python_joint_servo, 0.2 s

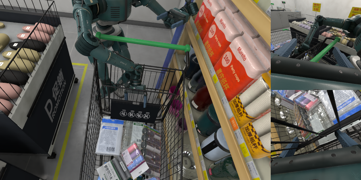R joints 90 34 -125 92 48 -65 -31, 558 -261 798, 48 -35 -81, -85 -42 -32, 108. L joints 50 31 -22 104 -61 77 -47, 421 53 1161, -16 -97 -15, -98 18 -12, 110. Torso joints 376. Camera 855 -695 1601, -37 50 -79, 70 70 12
right.servo_j([1.570, 0.591, -2.185, 1.613, 0.835, -1.138, -0.540])
right.gripper.move(0.108)
left.servo_j([0.871, 0.533, -0.390, 1.811, -1.059, 1.338, -0.822])
left.gripper.move(0.110)
torso.move(0.376)

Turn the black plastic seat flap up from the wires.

right.servo_j([1.566, 0.601, -2.195, 1.625, 0.786, -1.104, -0.548])
right.gripper.move(0.107)
left.servo_j([0.872, 0.533, -0.391, 1.809, -1.059, 1.339, -0.823])
